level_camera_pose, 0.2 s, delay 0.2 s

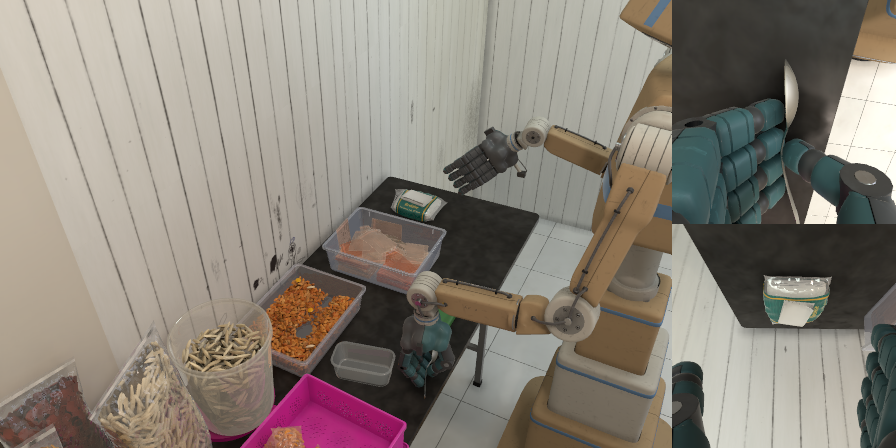R 376 1064 1778, -65 64 40, -52 0 -85, 156, tips 0 -96 181, 43 93 184, 14 93 184, -14 93 184, -43 93 184. L 163 1254 1088, 4 100 -1, 93 -4 -36, 0, tips 0 11 178, 43 -10 183, 14 -10 183, -14 -10 183, -43 -10 183. Camera 2031, -4 58 81, 100 6 0
R594766695435564540448500415156t500500500i500500500m500500500r500500500l500500500 L541814522504600499593496464000t500500500i500500500m500500500r500500500l500500500

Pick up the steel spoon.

R594766694 L541813522504600499593496465000t500481490i500509496m500510496r500510496l500510496
